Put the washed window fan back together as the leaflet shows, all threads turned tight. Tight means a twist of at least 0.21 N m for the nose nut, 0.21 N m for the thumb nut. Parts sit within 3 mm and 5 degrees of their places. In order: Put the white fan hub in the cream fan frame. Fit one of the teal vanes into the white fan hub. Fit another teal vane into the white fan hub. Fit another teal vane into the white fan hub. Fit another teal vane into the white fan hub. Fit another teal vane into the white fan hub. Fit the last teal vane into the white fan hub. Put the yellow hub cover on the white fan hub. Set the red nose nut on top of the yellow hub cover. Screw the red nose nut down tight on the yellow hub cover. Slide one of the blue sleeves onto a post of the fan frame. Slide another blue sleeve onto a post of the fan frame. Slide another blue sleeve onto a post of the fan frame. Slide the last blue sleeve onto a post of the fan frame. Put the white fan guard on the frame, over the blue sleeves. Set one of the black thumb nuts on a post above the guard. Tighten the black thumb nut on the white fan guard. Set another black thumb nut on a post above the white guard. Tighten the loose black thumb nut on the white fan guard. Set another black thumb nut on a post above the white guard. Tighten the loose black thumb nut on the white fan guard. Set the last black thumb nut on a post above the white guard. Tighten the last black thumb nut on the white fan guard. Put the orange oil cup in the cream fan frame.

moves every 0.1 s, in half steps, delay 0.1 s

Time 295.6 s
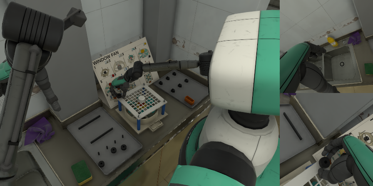C543 R474702460500600501403500523030t515524624i524569625m506569625r491540565l479539559e576631436 L443582334500600501587500451096t515512623i521394624m504394625r487393622l472396602e455591259

R499498504500428500500
R499500502501424502500t500505500i500496500m500495500
R499500502501414502500
R498500501501416502500t500505500i500496500m500495500
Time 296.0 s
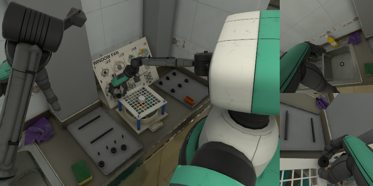C543 R474702461500600501403500477028t515525624i524568625m506568625r491540566l479539559e569632434 L444583334500600501587500451096t515512623i521394624m504394625r487393622l472396602e455591259

R499498496500448500500t500504500i500501500m501495500
R499500498500482500500t500501500i499499500m501500500
R502500499t501508498i499497499m500499499r500500499l500501499
R502500499502510499500t501513497i499494499m500496498r500500497l501500497
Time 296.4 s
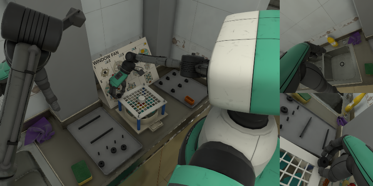C543 R473702461499600500419499441023t515527625i524566625m507564626r491540566l479539559e556632430 L443583334500600501587500451096t515512623i521394624m504394625r487393622l472396602e455591259

R502500501501542498500t501516495i499494498m500494497l501500497
R502498499499574498500t502514496r500500497l501500497
R501498498498586501500t502515496i499493499m499493498r500500497l501500497
R501498496499582502500i499492498e565482520
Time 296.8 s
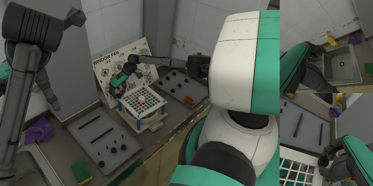C543 R474702461501600500403501474020t514529624i523566625m507564625r491540562l479539556e570633434 L443583334500600501587500451096t515512623i521394624m504394625r487393622l472396602e455591259

R499498496499578502500t503514496r499500497l500500498e545490511
R499498496498576501500e530516495
R497498497500578500500i499494498r500501497l500501498e517542480
R497496497500582500500e503556468
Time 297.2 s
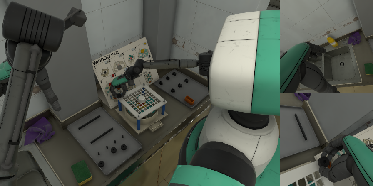C543 R474702461500600499405500530020t514529624i523565625m506563625r490540559l479539553e577635434 L443583334500600501587500451096t515512623i521394624m504394625r487393622l472396602e455591259

R498496501500594500500
R498498501500606500500t505515496r499501499l500501499
R498498501500612500500
R497498503499614498500
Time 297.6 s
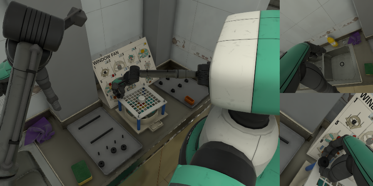C543 R474702460499600499447500585020t514529624i523565625m506563625r490541557l479541552e570645426 L444582334500600501587500451096t515512623i521394624m504394625r487393622l472396602e455591259

R497498503499614498500r500501499l500501499
R497498503499614498500
R497500505499614496500
R497500505499606496500
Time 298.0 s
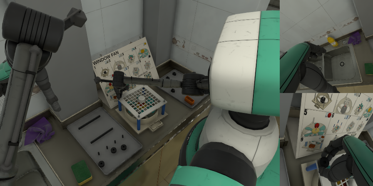C543 R474702460498600499516501599020t514527624i523564624m506562625r490542556l478542551e555648418 L444582334500600501587500451096t515512623i521394624m504394625r487393622l472396602e455591259

R499498502501566496500i500497500m500495498r500501499
R498498501501526498500
hold
hold
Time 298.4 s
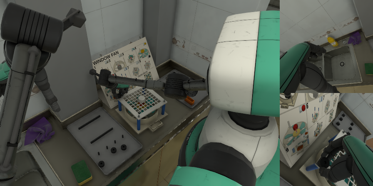C543 R473702460499600500562500579020t513528624i524564625m505563625r490543556l478542551e538643411 L443583334500600501587500451096t515512623i521394624m504394625r487393622l472396602e455591259

R501500502t504512497m500495498
R498500501t501504499i500499499m500498499
Rt500499500i500501500m500501500
R498500501499494498500t500499500i500501500m500501500
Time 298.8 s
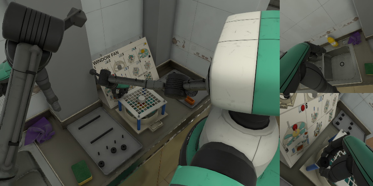C543 R473702460499600501562500579021t513528624i524564625m505564625r490543555l478542551e538643411 L444582334500600501587500451096t515512623i521394624m504394625r487393622l472396602e455591259

R501500502500458500500t500498500i500502500m500502500e547518525
R502500501500418500500t501498500i500503500m500502500
R503500497500394500500t501497500i500503500m500503500
R503498497500388500500t500497500
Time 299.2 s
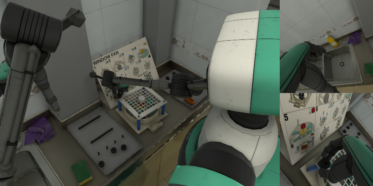C543 R473702461499600501536500593026t513525624i524566625m505566625r490543555l478542551e548647415 L443583334500600501587500451096t515512623i521394624m504394625r487393622l472396602e455591259

R503498497502386499500t500499500i500501500r500498502l500499502e605490552
R501498498502386499500t501500500i500501500m501501500r500499504l500499503
R501500498500388500500t501501500r500498507l501498506
R499498498501388502500t501501500l500499504
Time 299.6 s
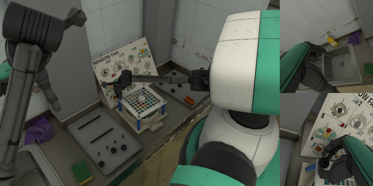C543 R473702460500600500448500585030t514523624i524568625m506569626r490541558l478541553e573644427 L444582334500600501587500451096t515512623i521394624m504394625r487393622l472396602e455591259

R500498500501398502500e534454536
R501498504501412502500r500500502l500500502
R502498506501420502500r500500502
R500498506501420502500r500500502
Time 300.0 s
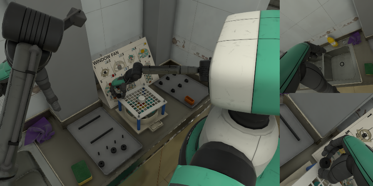C543 R474702460500600500405500531030t514524624i524569625m506569626r490540563l478540557e577637433 L444583334500600501587500451096t515512623i521394624m504394625r487393622l472396602e455591259

R500498506500420500500r500500502l500500502
R499498504500418500500t501505500i500496500m500495500l501499502
R499500502501414502500m500494500
R498500501501412502500t500505500i500496500m500494500
